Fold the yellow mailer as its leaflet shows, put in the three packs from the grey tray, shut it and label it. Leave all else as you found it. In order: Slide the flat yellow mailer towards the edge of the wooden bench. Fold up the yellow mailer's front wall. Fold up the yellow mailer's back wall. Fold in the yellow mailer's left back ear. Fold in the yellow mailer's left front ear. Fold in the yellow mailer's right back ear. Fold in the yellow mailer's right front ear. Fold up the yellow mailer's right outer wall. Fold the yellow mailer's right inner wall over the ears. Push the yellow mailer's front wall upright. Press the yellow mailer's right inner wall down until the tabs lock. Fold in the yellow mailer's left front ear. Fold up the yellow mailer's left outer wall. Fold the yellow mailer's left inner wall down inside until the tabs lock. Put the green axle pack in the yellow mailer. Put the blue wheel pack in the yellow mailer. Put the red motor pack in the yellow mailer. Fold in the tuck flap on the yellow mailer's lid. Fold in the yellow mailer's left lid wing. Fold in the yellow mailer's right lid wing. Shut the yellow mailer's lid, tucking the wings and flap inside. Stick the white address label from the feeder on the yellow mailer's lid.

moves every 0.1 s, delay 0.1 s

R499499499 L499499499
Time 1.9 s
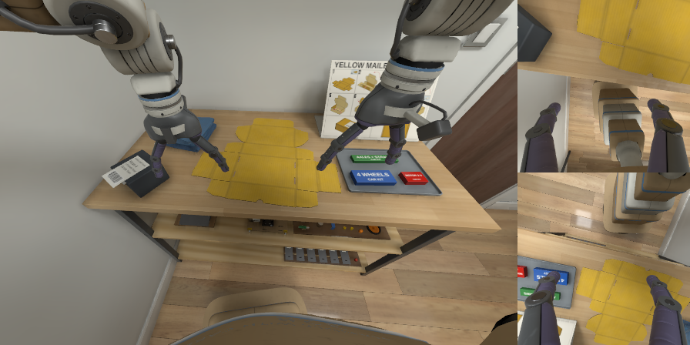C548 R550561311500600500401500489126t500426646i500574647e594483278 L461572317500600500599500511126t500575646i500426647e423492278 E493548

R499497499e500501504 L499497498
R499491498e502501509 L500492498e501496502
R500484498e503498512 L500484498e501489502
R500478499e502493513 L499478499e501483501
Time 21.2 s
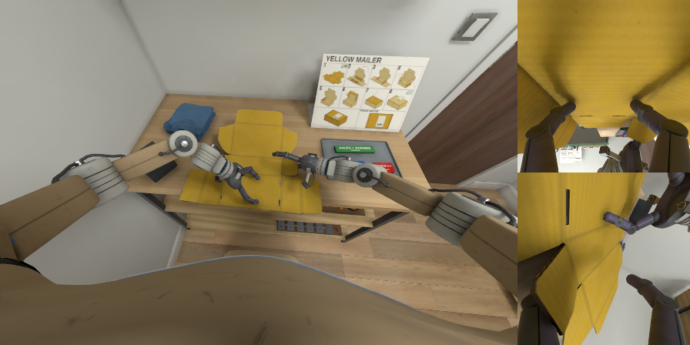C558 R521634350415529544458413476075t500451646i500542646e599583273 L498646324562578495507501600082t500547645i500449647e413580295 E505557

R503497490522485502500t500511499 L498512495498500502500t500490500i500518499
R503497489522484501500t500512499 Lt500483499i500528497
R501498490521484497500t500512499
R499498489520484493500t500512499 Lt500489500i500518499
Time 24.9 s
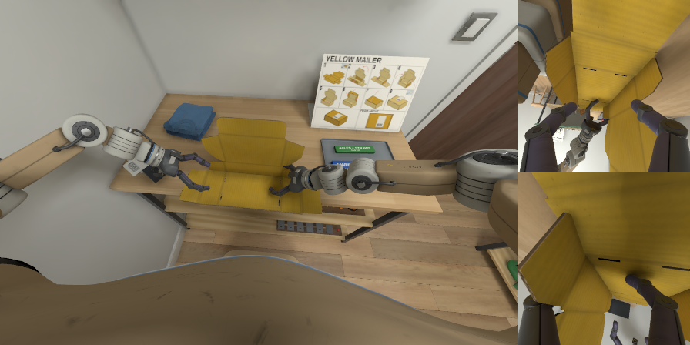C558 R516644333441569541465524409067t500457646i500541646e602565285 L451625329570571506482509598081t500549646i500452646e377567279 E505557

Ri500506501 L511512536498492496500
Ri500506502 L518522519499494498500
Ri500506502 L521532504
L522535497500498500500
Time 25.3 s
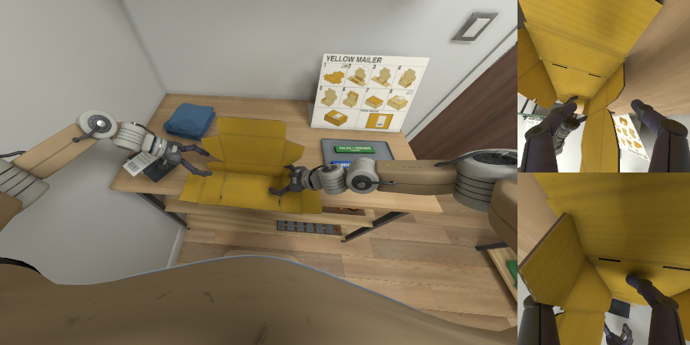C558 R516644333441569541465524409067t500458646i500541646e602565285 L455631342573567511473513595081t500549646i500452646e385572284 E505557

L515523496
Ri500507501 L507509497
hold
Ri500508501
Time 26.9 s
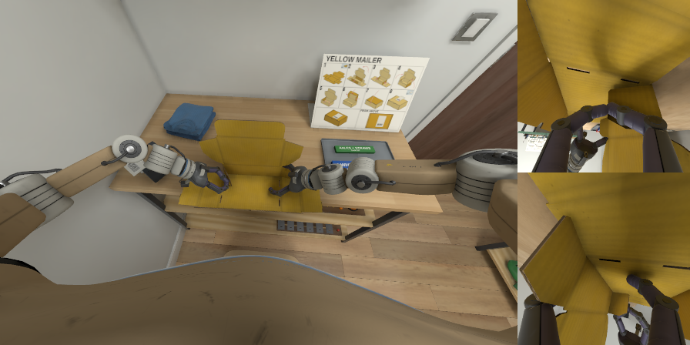C558 R516643333440569541466524409068t500458646i500542646e602565285 L473640327564577507481507598010t500517642i500491641e392578285 E505557

L454500496501494494500t500511502
L432502492503492492500t500506500
L430503493506494493500t500500499
L435503490507496494500
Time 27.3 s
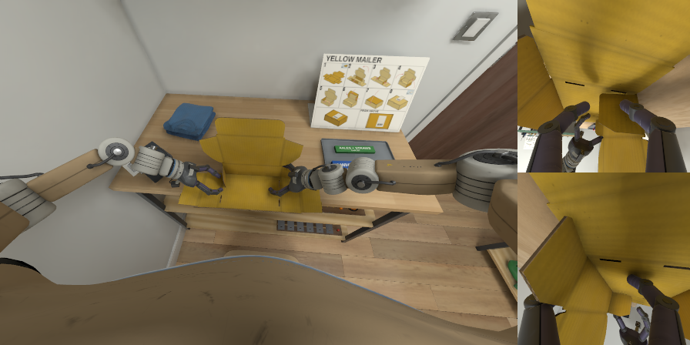C558 R516643333440569541465524409069t500457646i500542647e602565285 L455641327568572514474506596046t500534647i500471647e376574271 E505557

L443503481507496496500t500497500
L461502460t500498500
Ri500506501 L482500446502499499500
L505500458501497498500
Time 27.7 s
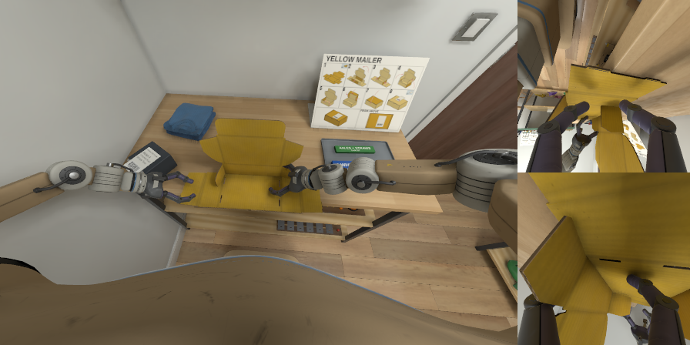C558 R516643333440569541465524409068t500457646i500542647e602565285 L435642316570568522470500595044t500531646i500471647e364563255 E505557

L521503480501495497500
L531505494500493497500
L532505499500493498500
L519498510
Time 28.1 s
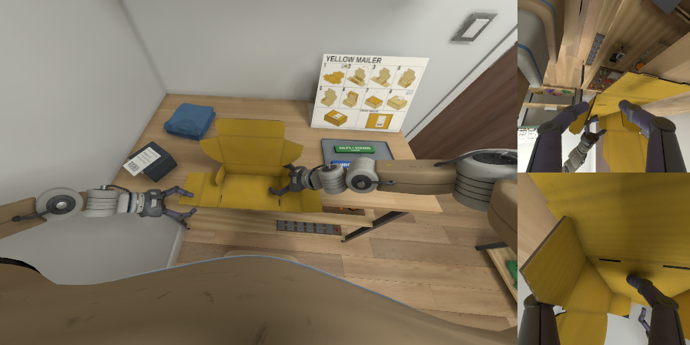C558 R516644333440569541465524409068t500457646i500542647e602565285 L443643309571565528463500593043t500531646i500471647e365568252 E505557

L507491522
L506487531500501502500
L513488533499503503500
L523491530499506503500
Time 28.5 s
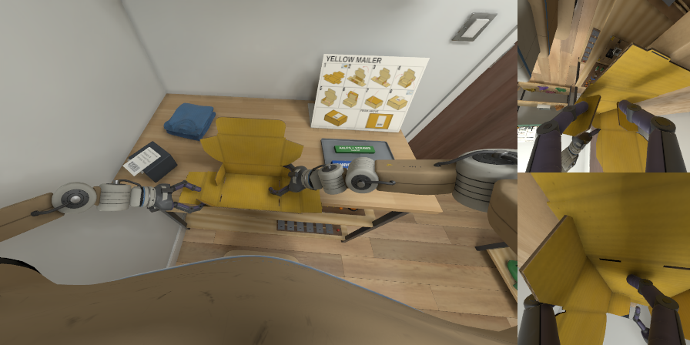C558 R516643333440569541465524409069t500457646i500542647e602565285 L448641318570566529462500592046t500531646i500468647e370572259 E505557

L530495524499509503500i500502499
Rt500502499 L533498516499512503500i500502499
L532500508499514503500
Ri500505501 L525500503500514501500i500501500
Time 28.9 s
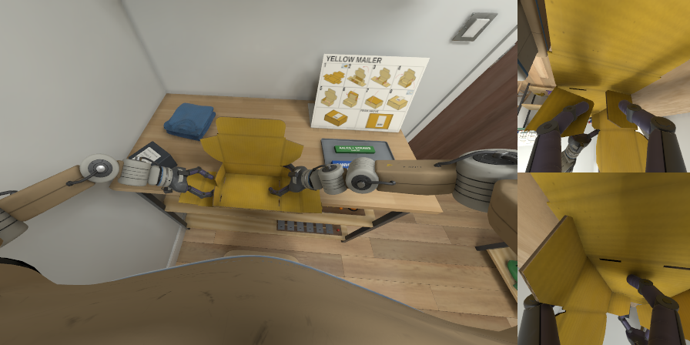C558 R516643333440569541465524409069t500457646i500543647e602565285 L459640327570569518475500597044t500531646i500470646e380577273 E505557

L519499500500514499500
L514500499500515498500
L514500499500514498500
Rt500503500 L516499499501509499500i500499501
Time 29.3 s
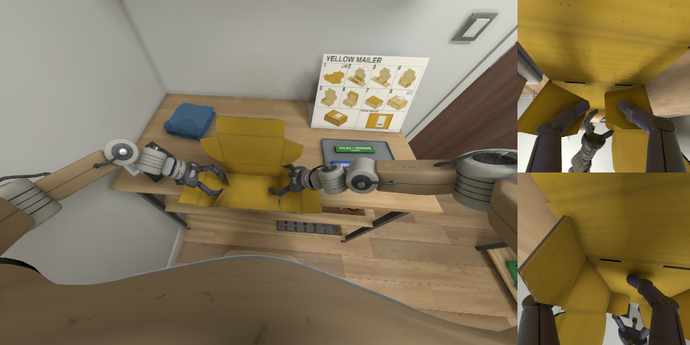C558 R516644333440569541465523409069t500457645i500542646e602565285 L467640327574568503496500600043t500531646i500471646e387577282 E505557

L518499498
Rt500503501 L512499497500500500500
Li500499500
L501499499
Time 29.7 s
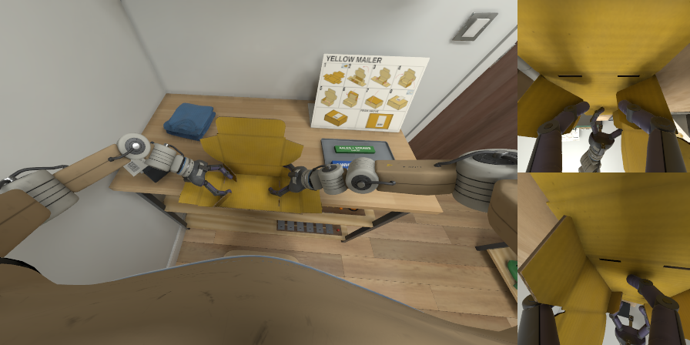C558 R516644333440569541465523409069t500457646i500542646e602565285 L472640326574567499501500600043t500530646i500471647e390578284 E505557

Li500498500
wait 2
L501499499
Ri500504502
hold
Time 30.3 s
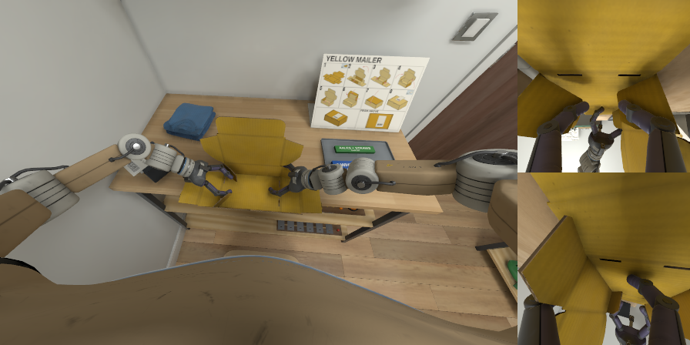C558 R516643333440569541465524409069t500457646i500543646e602565285 L472640326574567500501500600043t500530646i500470647e390578284 E505557

Li500498500
Ri500504501 L501499499
hold
L491498499501500501500t500514500i500485500
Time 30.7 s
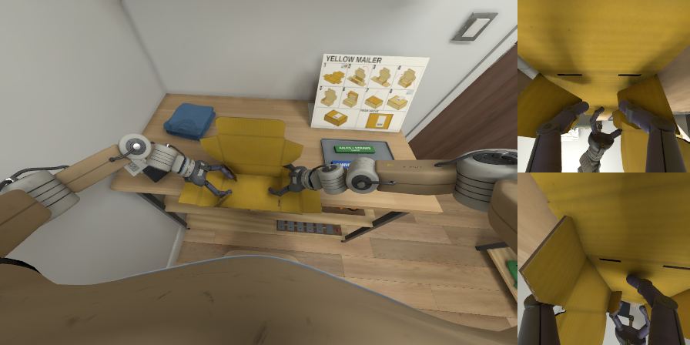C558 R516643333440569541465523409069t500457646i500542647e602565285 L473640326574567500501500600044t500530646i500470646e390578284 E505557

L475495499503499501500t500522500i500478500
Rt500504499 L464494502505497502500t500523499i500477499
L464495507507496503500t500517499i500483498
L475498513508495503500t500506499i500490498
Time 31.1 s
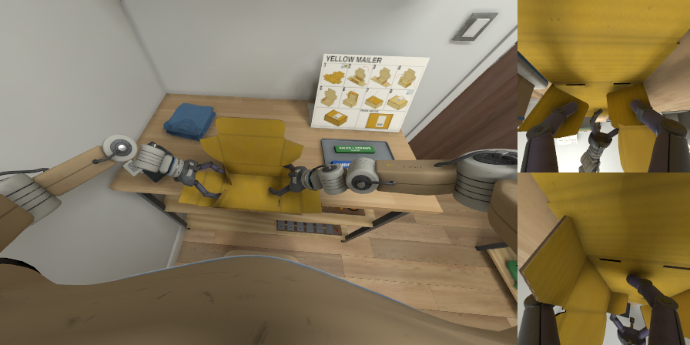C558 R516643333440569541465524409068t500458646i500542647e602565285 L460639328572569506497494600089t500554645i500448646e382575279 E505557

L490501517508495503500t500495500i500503500
L501503519507495503500t500491501i500508501
Rt500502500 L510503519507496503500i500510502
L516504514507496503500i500507501
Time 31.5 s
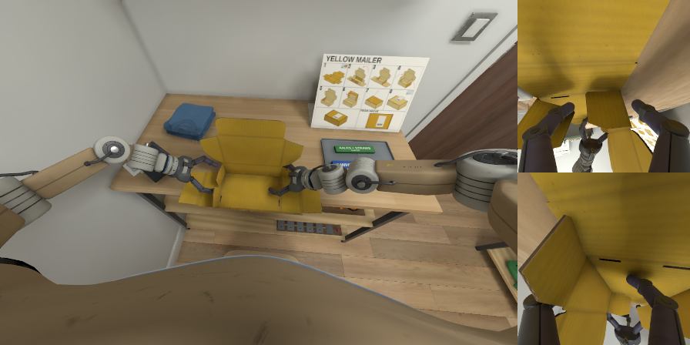C558 R516643333440569541465523409067t500458646i500542647e602565285 L459640336569570518491483598080t500548646i500451646e383576279 E505557

L521504505506496503500i500503500
Ri500504500 L522504497504497502500i500501500
L521503493
L518503492
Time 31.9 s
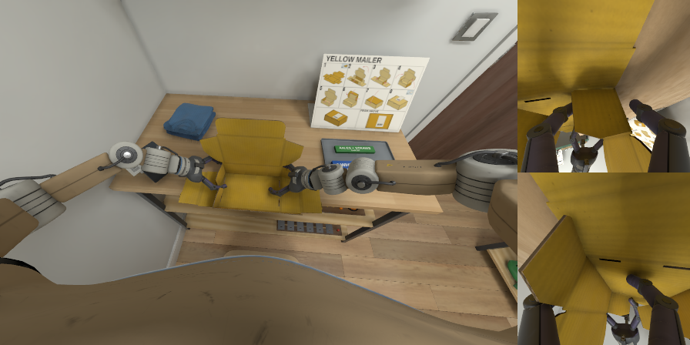C558 R516644333440569541465524409068t500458646i500542646e602565285 L467642337566571525488477597076t500547646i500455647e387580279 E505557

Rt500502500i500504501 L512502492
L507504495i500499500
L503507496
Rt500501501 L501509497
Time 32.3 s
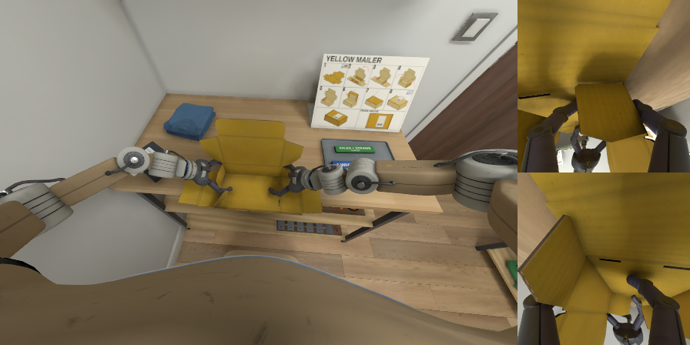C558 R516644333441569541465524409067t500458646i500542646e602565285 L471644335566571525488477597076t500548646i500456646e388581278 E505557

Lt500498500
Li500496501
Lt500497500
Li500495502
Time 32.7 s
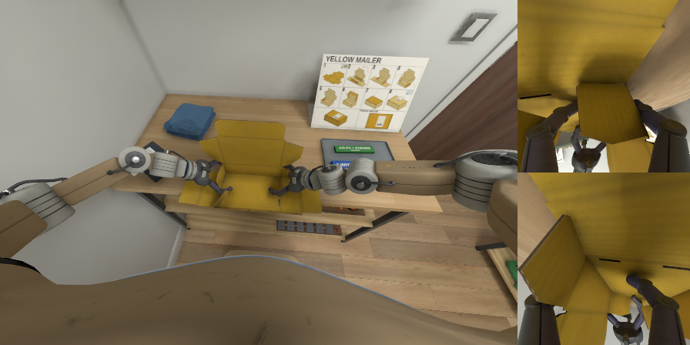C558 R516644333440569541465524409068t500458647i500542646e602565286 L471644335567570524488479597075t500548646i500457645e388581279 E505557

R502502497500501498500i500505502 Lt500497500i500494502
R502493497498501499500 Lt500497500
R505488497495502502500t500501499 Li500493503
R511487499492504505500i500501500
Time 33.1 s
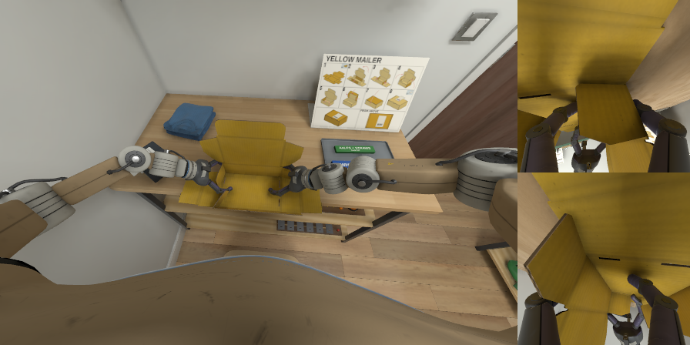C558 R516641332440570539464520409071t500458647i500546648e603563285 L471644335567571523488479597074t500547646i500456645e388581279 E505557

R519492500489505508500t500508499i500485498
R524496502486505509500t500519497i500467493 Li500493502
R525498503485505510500t500529493i500454485 Li500492502
R524499504486505510500t500492500i500509500
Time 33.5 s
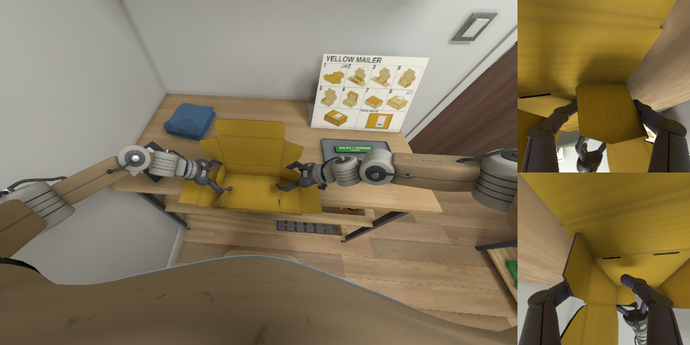C558 R524639333434569531456499410028t500474644i500518643e609561282 L470644335567571523489479597074t500547646i500456646e388581279 E505557

R518500501489504508500t500481502 Li500491502
R509499500t500474503
Rt500491501 Li500491501
Rt500500501 Li500490501
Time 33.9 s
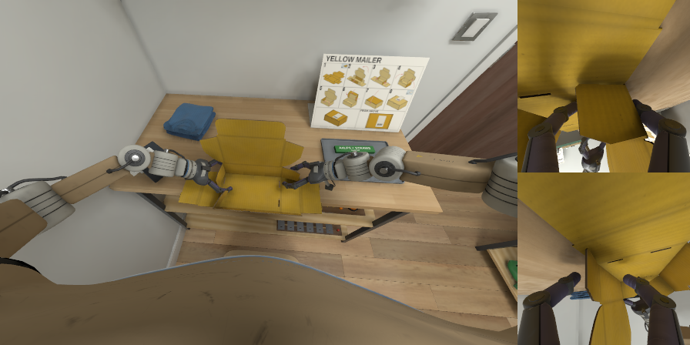C558 R529639334430567527454487412069t500454646i500540646e611562281 L470644335567571523489479597074t500547646i500456647e388581279 E505557

Rt500503500
Li500490501
Li500490501
R501500500
Li500489501
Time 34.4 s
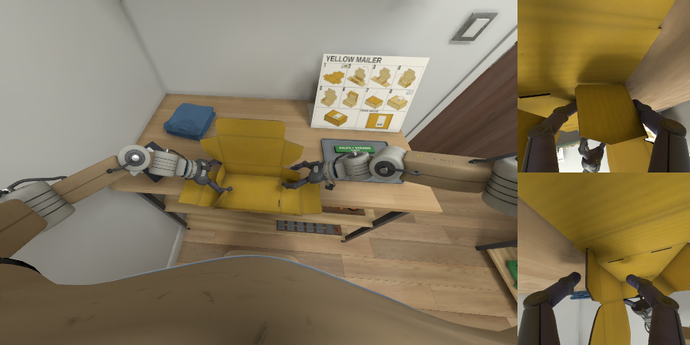C558 R529640334431567527454488412068t500457646i500542646e611562281 L470644335567571523489479597075t500547646i500455647e388581279 E505557

hold
hold
R502498487499500499500t500512500i500488500e505496498
R502498475t500509499i500487499e511496493 Li500488500
